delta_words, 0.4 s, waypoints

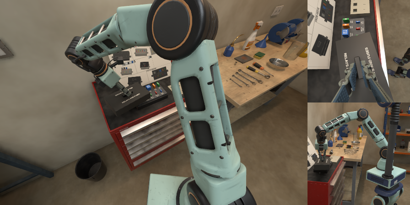R -142 452 467, 34 90 27, 66 -2 -75, 15. Camera 609, 0 76 65, 100 0 0

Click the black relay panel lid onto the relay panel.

R right 25 down 4 near 5 tipaway 3 cw 12 tipright 2 close 15
